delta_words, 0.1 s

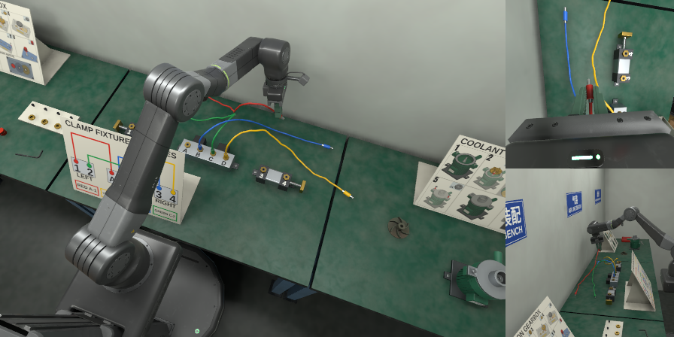R 117 887 642, 14 96 -23, -22 -20 -95, 12. Base. Camera 1088, 3 90 43, 100 -3 0

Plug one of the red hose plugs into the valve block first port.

R left 55 up 12 away 24 tipaway 3 ccw 10 tipleft 7 close 12
